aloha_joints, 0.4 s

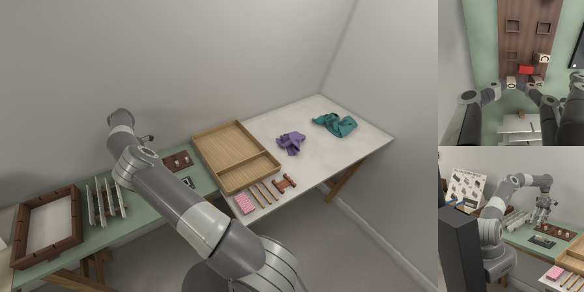R joints -35 75 -43 46 18 89 152, 748 247 912, -6 -1 -100, -99 -10 6, 14, tips 0 -19 175, 30 117 163, 0 18 177, -30 117 164. Torso joints 831. Camera 15 125 1702, 64 -27 -72, -39 -92 0
[-0.612, 1.306, -0.751, 0.807, 0.316, 1.546, 2.655, 0.09, 0.000, -0.019, 0.175, 0.030, 0.117, 0.163, 0.000, 0.018, 0.177, -0.030, 0.117, 0.164, 0.831]

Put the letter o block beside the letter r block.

[-0.669, 1.165, -0.763, 1.030, 0.310, 1.494, 2.592, 0.00, 0.000, -0.007, 0.171, 0.030, 0.105, 0.171, 0.000, -0.001, 0.170, -0.030, 0.107, 0.171, 0.831]
